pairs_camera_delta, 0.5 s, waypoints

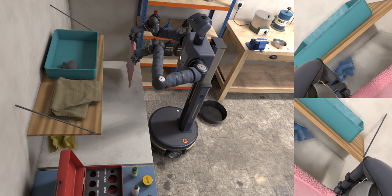R -115 -468 1894, -38 66 65, -90 -12 -41, 0, tips 14 38 126, 22 51 126, 4 53 126, -13 47 122, -27 49 110. L -87 -275 1724, -39 62 68, 92 25 30, 0, tips 14 -37 125, 19 -52 126, 5 -50 125, -12 -46 122, -28 -49 109. Base. Camera 2204, 13 -67 -73

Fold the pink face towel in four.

R: position x=+13 y=+23 z=+28 rotation rx=+0.0 ry=+0.2 rz=-0.1 thumb thumb_x=+3 thumb_y=+28 thumb_z=-11 index index_x=-2 index_y=-15 index_z=-6 middle middle_x=+1 middle_y=-8 middle_z=-4 ring ring_x=+0 ring_y=+1 ring_z=+0 little little_x=+0 little_y=+1 little_z=+0 | L: position x=+13 y=+23 z=+28 rotation rx=-0.3 ry=-0.1 rz=+0.0 thumb thumb_x=+3 thumb_y=-24 thumb_z=-9 index index_x=+1 index_y=+15 index_z=-6 middle middle_x=+0 middle_y=+5 middle_z=-2 ring ring_x=+0 ring_y=+0 ring_z=+0 little little_x=+0 little_y=+0 little_z=+0 | base forward=+0 left=+0 turn_left=+0.0
